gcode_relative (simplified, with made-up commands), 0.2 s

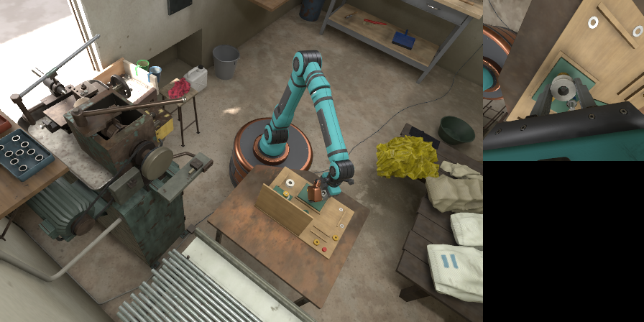R 434 446 871, 0 0 -100, 65 76 -1, 43. Base. Camera 1303 383 2077, -52 -25 -82, -58 80 13

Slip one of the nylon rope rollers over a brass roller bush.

G91 G1 X0.0 Y0.3 Z-3.4 A0.0 B0.0 C0.0 S32.9
